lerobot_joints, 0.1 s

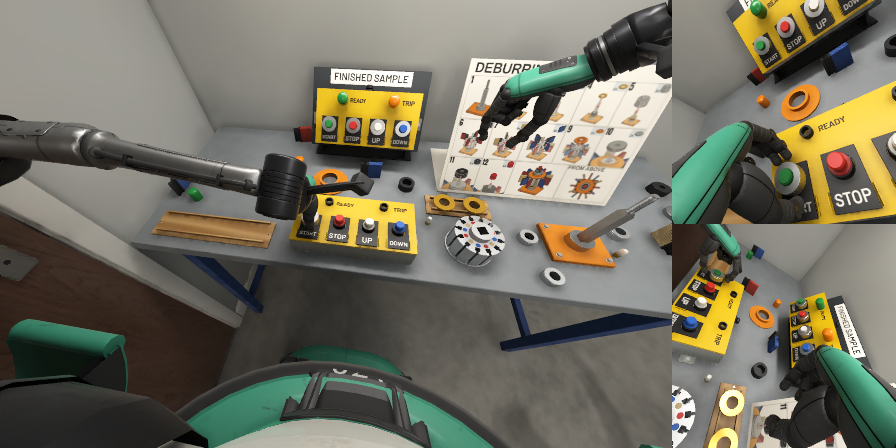R joints 92 59 -76 86 113 -73 -44, 542 -236 203, 0 1 -100, 35 93 1, 19, tips 15 23 124, 15 71 126, 6 43 74, -10 40 66, -21 40 59. L joints 100 49 -108 136 45 -87 108, 400 116 78, 0 -1 -100, -97 -26 0, 45, tips 15 -17 124, 23 -76 126, 6 -77 125, -10 -40 66, -22 -39 60. Torso joints 262. Base. Head 9 49. Camera 121 12 465, 56 10 -82, 15 -99 -2
{"right_j1.pos": 92.1, "right_j2.pos": 59.0, "right_j3.pos": -75.6, "right_j4.pos": 85.7, "right_j5.pos": 112.9, "right_j6.pos": -73.2, "right_j7.pos": -44.4, "right_grip.pos": 20, "right_thumb_x.pos": 14.6, "right_thumb_y.pos": 23.2, "right_thumb_z.pos": 124.2, "right_index_x.pos": 15.0, "right_index_y.pos": 70.8, "right_index_z.pos": 125.8, "right_middle_x.pos": 6.0, "right_middle_y.pos": 43.3, "right_middle_z.pos": 74.1, "right_ring_x.pos": -9.9, "right_ring_y.pos": 40.2, "right_ring_z.pos": 66.0, "right_little_x.pos": -21.1, "right_little_y.pos": 39.5, "right_little_z.pos": 59.2, "left_j1.pos": 99.8, "left_j2.pos": 49.2, "left_j3.pos": -107.8, "left_j4.pos": 136.3, "left_j5.pos": 44.6, "left_j6.pos": -87.4, "left_j7.pos": 107.5, "left_grip.pos": 47, "left_thumb_x.pos": 15.3, "left_thumb_y.pos": -16.9, "left_thumb_z.pos": 124.2, "left_index_x.pos": 23.3, "left_index_y.pos": -76.5, "left_index_z.pos": 125.7, "left_middle_x.pos": 5.7, "left_middle_y.pos": -77.4, "left_middle_z.pos": 125.3, "left_ring_x.pos": -9.8, "left_ring_y.pos": -40.0, "left_ring_z.pos": 66.3, "left_little_x.pos": -21.7, "left_little_y.pos": -39.4, "left_little_z.pos": 59.8, "t1.pos": 262.4, "forward.pos": 0.0, "left.pos": 0.0, "turn_left.pos": 0.0, "pan.pos": 8.5, "tilt.pos": 49.2}

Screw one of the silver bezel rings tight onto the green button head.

{"right_j1.pos": 92.1, "right_j2.pos": 59.0, "right_j3.pos": -75.6, "right_j4.pos": 85.8, "right_j5.pos": 112.9, "right_j6.pos": -73.2, "right_j7.pos": -44.4, "right_grip.pos": 20, "right_thumb_x.pos": 14.6, "right_thumb_y.pos": 23.4, "right_thumb_z.pos": 124.3, "right_index_x.pos": 14.8, "right_index_y.pos": 70.4, "right_index_z.pos": 125.7, "right_middle_x.pos": 5.9, "right_middle_y.pos": 43.5, "right_middle_z.pos": 74.4, "right_ring_x.pos": -10.0, "right_ring_y.pos": 40.2, "right_ring_z.pos": 65.5, "right_little_x.pos": -20.8, "right_little_y.pos": 39.6, "right_little_z.pos": 59.3, "left_j1.pos": 97.0, "left_j2.pos": 36.9, "left_j3.pos": -103.6, "left_j4.pos": 127.0, "left_j5.pos": 57.2, "left_j6.pos": -106.1, "left_j7.pos": 135.3, "left_grip.pos": 47, "left_thumb_x.pos": 14.5, "left_thumb_y.pos": -17.4, "left_thumb_z.pos": 124.2, "left_index_x.pos": 23.3, "left_index_y.pos": -76.3, "left_index_z.pos": 125.7, "left_middle_x.pos": 5.7, "left_middle_y.pos": -77.8, "left_middle_z.pos": 125.2, "left_ring_x.pos": -9.8, "left_ring_y.pos": -40.2, "left_ring_z.pos": 65.5, "left_little_x.pos": -21.5, "left_little_y.pos": -39.4, "left_little_z.pos": 60.0, "t1.pos": 261.7, "forward.pos": 0.0, "left.pos": -0.1, "turn_left.pos": 0.0, "pan.pos": 8.5, "tilt.pos": 49.1}
